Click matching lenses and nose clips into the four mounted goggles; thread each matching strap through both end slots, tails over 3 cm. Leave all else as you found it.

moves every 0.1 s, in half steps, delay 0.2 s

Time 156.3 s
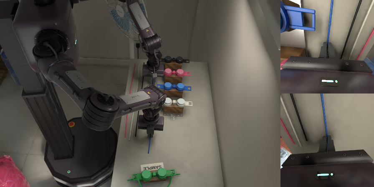C549 R508762407500600500600500491003e466652361 L513764491500600500400500505003e476649539

R499424509508500499500 L497420493491500499500
R497412510516500499500 L497406493484500501500
R499406512518502498500e463470476 L499400492482494502500
R501406513520502499500 L499400492480490501500
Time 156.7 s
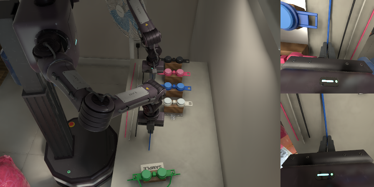C549 R508747408501600506600500491003e460648356 L512748490500600494400500505003e474641546

R508408520520504499500 L502402494480488501500e477460547
R517412532518504498500 L503408495480488501500e476466541
R531426549518504498500 L506424495480488501500
R543446564518504498500 L509444494481488499500
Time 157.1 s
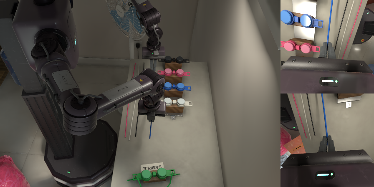C549 R510726412503598521599500489003e453643352 L513727488501598479400500496003e468631558

R553468574518504498500 L512466494480488498500
R557484579520504497500 L513482492480488498500
R555492581520504497500 L513492492480488498500
R554494580520504497500e547500538 L511496491481488496500
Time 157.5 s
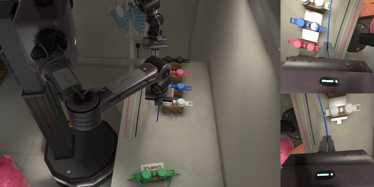C549 R522718428505594535599500486003e461642357 L516718486505593465401500487003e465632566

R554496580521504495500e544502541 L512498494481488496500
R557496579518506495500 L512496494483488496500
R557496579512506496500 L512498496490488497500
R556498576504504498500 L512500496496488499500
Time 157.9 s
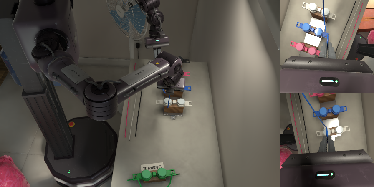C549 R535718446508588548598501482003e471642366 L519718484511587453403500478003e462637571

R555500575500504500500 L512498496498486499500
R555498575498504499500 L512498496500488500500
R555498575500504497500 L511498498500488500500
R553502574501506498500 L510498497500488500500
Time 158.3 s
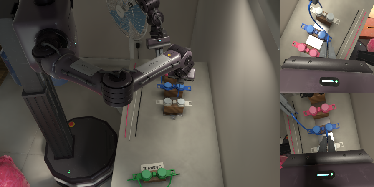C549 R546718460509587549598501480003e483643382 L522718483515586452405500469003e463639571

R551512570 L510498497500488500500
R547524562498504499500 L510498497501488498500
R532534542 L507500497501490498500
R512538521501504498500 L503500500500494500500
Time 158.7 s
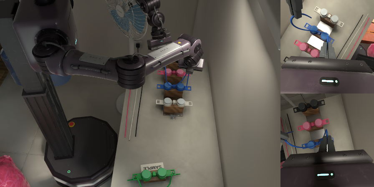C549 R559720477511587549597501477003e490646402 L525718482520586454408500461003e463639570

R502524504 L498498499500496500500
L497496498
hold
hold
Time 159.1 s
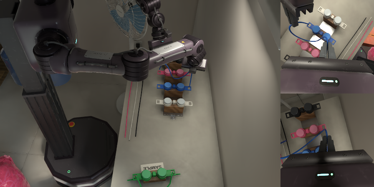C549 R562726481512586549597500475003e491649406 L526718482522586455410500456003e464640570

hold
hold
hold
R494498498 L497498498
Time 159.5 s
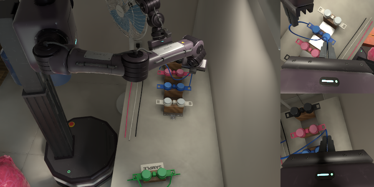C549 R562726481512586549597500475003e491649406 L526718482522586455410500456003e464640570

hold
hold
hold
hold
